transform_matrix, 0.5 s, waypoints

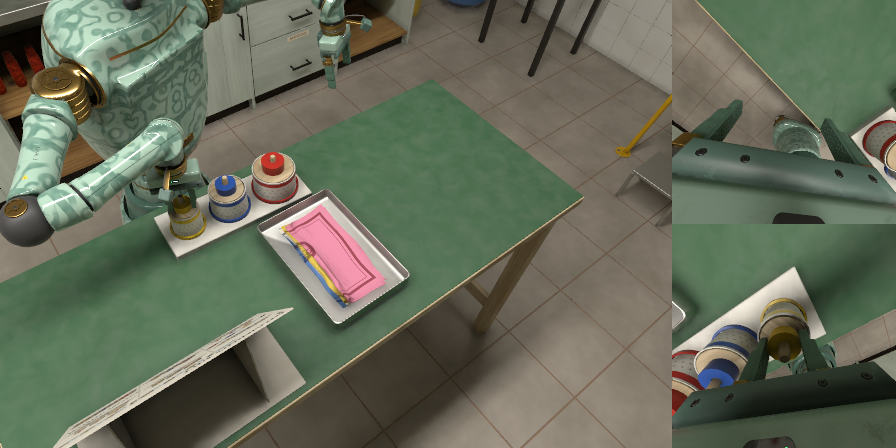R 341 -223 943, -1 0 -100, -70 -72 0, 41. L 450 330 1016, 18 3 -98, 17 -99 0, 110. Base. Camera 997 -743 1905, -26 54 -80, 87 49 5
right matrix: 0.717 -0.697 -0.010 0.341 -0.697 -0.717 0.003 -0.223 -0.009 0.005 -1.000 0.943; gripper: 0.041
left matrix: 0.970 0.166 0.176 0.450 0.163 -0.986 0.032 0.330 0.179 -0.002 -0.984 1.016; gripper: 0.110
base: 0.000 0.000 0.000

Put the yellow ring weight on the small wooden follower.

right gripper: 0.051
left matrix: 0.970 0.166 0.177 0.450 0.163 -0.986 0.032 0.330 0.179 -0.002 -0.984 1.016
